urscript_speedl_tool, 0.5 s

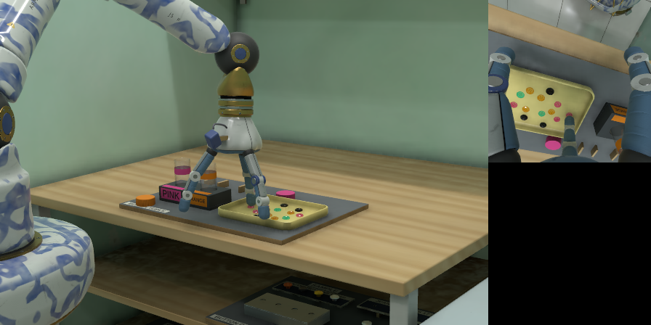R -28 366 1324, -5 99 -12, -61 7 79, 142, tips 0 -82 147, 71 41 147, -71 41 147. Base. Camera 406, -1 22 98, 100 3 0

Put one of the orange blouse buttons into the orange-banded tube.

speedl(in_tool([0.028, -0.022, 0.005, -0.02, 0.01, 0.00]), a=5)
rq_move(0)
set_thumb([0.000, 0.000, 0.000])
set_index([0.000, 0.000, 0.000])
set_middle([0.000, 0.000, 0.000])
set_base([0.000, 0.000, 0.000])
